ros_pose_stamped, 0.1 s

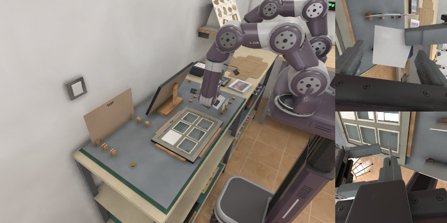R 430 0 172, -3 54 -84, 16 -83 -54, 1. L 409 51 159, 16 -82 -55, -27 -57 77, 92. Base. Camera 121 913 758, 44 -65 -62, -83 -56 0
right_pose: {position: {x: 0.4300, y: 0.0003, z: 0.1718}, orientation: {x: -0.956, y: -0.080, z: -0.009, w: 0.282}}
right_gripper: {position: 0.0006}
left_pose: {position: {x: 0.4089, y: 0.0510, z: 0.1586}, orientation: {x: 0.877, y: -0.082, z: 0.136, w: 0.454}}
left_gripper: {position: 0.0924}
base: {forward: 0.0000, left: 0.0000, turn_left: 0.000}

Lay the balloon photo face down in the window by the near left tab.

right_pose: {position: {x: 0.4301, y: 0.0005, z: 0.1718}, orientation: {x: -0.956, y: -0.080, z: -0.009, w: 0.282}}
right_gripper: {position: 0.0000}
left_pose: {position: {x: 0.4083, y: 0.0493, z: 0.1571}, orientation: {x: 0.875, y: -0.081, z: 0.135, w: 0.457}}
base: {forward: 0.0001, left: -0.0002, turn_left: 0.000}
